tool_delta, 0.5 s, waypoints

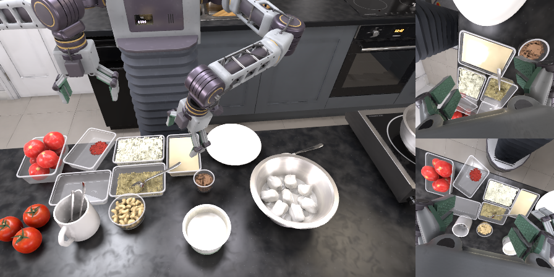R -304 469 587, 0 100 0, 99 0 10, 112. L -65 620 580, -27 95 15, 59 29 -76, 112. Camera 761, 0 73 68, 100 -1 0

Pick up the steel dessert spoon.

R500500500500500500501 L442502480468516522500
